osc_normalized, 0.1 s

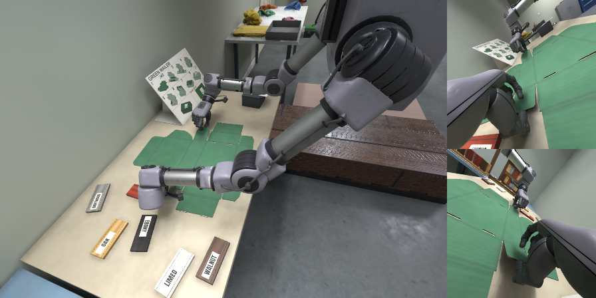R 571 -170 31, 8 29 -95, 25 92 30, 13, tips 15 26 109, 23 65 109, 5 44 74, -11 40 66, -27 38 60. L 577 177 7, 7 -29 -96, -23 93 -29, 12, tips 15 -27 108, 23 -65 109, 5 -44 74, -11 -40 66, -27 -38 60. Base. Camera 199 642 714, 23 -69 -68, -97 -25 -7

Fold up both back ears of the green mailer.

[0.001, 0.042, 0.053, 0.011, 0.000, 0.004, 0.76, 0.000, 0.000, 0.000, 0.000, 0.000, 0.000, 0.000, 0.000, 0.000, 0.000, 0.000, 0.000, 0.000, 0.000, 0.000, 0.000, 0.000, 0.000, 0.000, 0.000, 0.000, 0.77, 0.000, 0.000, 0.000, 0.000, 0.000, 0.000, 0.000, 0.000, 0.000, 0.000, 0.000, 0.000, 0.000, 0.000, 0.000, 0.000, 0.000, 0.000]
